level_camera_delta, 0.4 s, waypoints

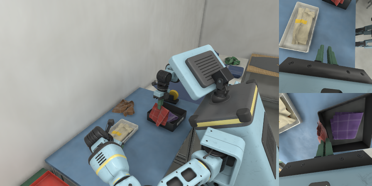R 127 681 990, -9 99 -10, 66 13 74, 4. L -102 681 658, 35 77 54, 84 0 -54, 13. Base. Camera 821, 0 50 86, 100 1 0

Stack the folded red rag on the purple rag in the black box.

R558554574477501522496 L500500500 B500500500
